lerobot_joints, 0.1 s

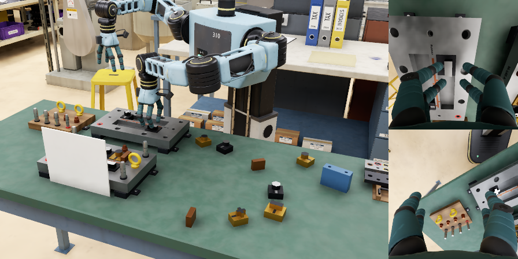R joints 64 112 -56 129 -77 91 111, 303 -422 217, 0 0 -100, 0 100 0, 112, tips 19 -66 131, 19 66 131, -19 66 131, -19 -66 131. L joints 85 5 -97 101 -96 83 127, 336 -78 92, -1 -1 -100, 86 51 -1, 34, tips 18 24 131, 19 -26 131, -19 -21 131, -19 21 131. Torso joints 741. Base. Camera 1051 1060 717, -57 -70 -44, -78 62 1
{"right_j1.pos": 63.5, "right_j2.pos": 111.7, "right_j3.pos": -56.4, "right_j4.pos": 129.5, "right_j5.pos": -77.4, "right_j6.pos": 90.5, "right_j7.pos": 110.6, "right_grip.pos": 100, "right_thumb_x.pos": 18.6, "right_thumb_y.pos": -65.9, "right_thumb_z.pos": 131.1, "right_index_x.pos": 18.6, "right_index_y.pos": 65.8, "right_index_z.pos": 131.2, "right_middle_x.pos": -18.6, "right_middle_y.pos": 65.7, "right_middle_z.pos": 131.2, "right_ring_x.pos": -18.6, "right_ring_y.pos": -65.7, "right_ring_z.pos": 131.2, "left_j1.pos": 84.8, "left_j2.pos": 4.7, "left_j3.pos": -97.3, "left_j4.pos": 100.9, "left_j5.pos": -96.4, "left_j6.pos": 82.6, "left_j7.pos": 127.5, "left_grip.pos": 31, "left_thumb_x.pos": 18.1, "left_thumb_y.pos": 24.5, "left_thumb_z.pos": 130.8, "left_index_x.pos": 18.6, "left_index_y.pos": -26.0, "left_index_z.pos": 130.5, "left_middle_x.pos": -18.6, "left_middle_y.pos": -21.1, "left_middle_z.pos": 130.5, "left_ring_x.pos": -18.6, "left_ring_y.pos": 20.8, "left_ring_z.pos": 130.7, "t1.pos": 741.1, "forward.pos": 0.0, "left.pos": 0.0, "turn_left.pos": 0.0}

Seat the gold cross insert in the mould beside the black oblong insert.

{"right_j1.pos": 63.6, "right_j2.pos": 111.7, "right_j3.pos": -56.3, "right_j4.pos": 129.6, "right_j5.pos": -77.4, "right_j6.pos": 90.6, "right_j7.pos": 110.8, "right_grip.pos": 100, "right_thumb_x.pos": 18.6, "right_thumb_y.pos": -65.8, "right_thumb_z.pos": 131.2, "right_index_x.pos": 18.6, "right_index_y.pos": 65.7, "right_index_z.pos": 131.2, "right_middle_x.pos": -18.6, "right_middle_y.pos": 65.7, "right_middle_z.pos": 131.2, "right_ring_x.pos": -18.6, "right_ring_y.pos": -65.7, "right_ring_z.pos": 131.2, "left_j1.pos": 86.2, "left_j2.pos": 19.7, "left_j3.pos": -97.2, "left_j4.pos": 113.1, "left_j5.pos": -96.5, "left_j6.pos": 82.8, "left_j7.pos": 133.1, "left_grip.pos": 30, "left_thumb_x.pos": 18.1, "left_thumb_y.pos": 24.5, "left_thumb_z.pos": 130.7, "left_index_x.pos": 18.6, "left_index_y.pos": -24.8, "left_index_z.pos": 130.5, "left_middle_x.pos": -18.6, "left_middle_y.pos": -23.4, "left_middle_z.pos": 130.5, "left_ring_x.pos": -18.6, "left_ring_y.pos": 24.3, "left_ring_z.pos": 130.6, "t1.pos": 741.0, "forward.pos": 0.0, "left.pos": -0.1, "turn_left.pos": 0.0}
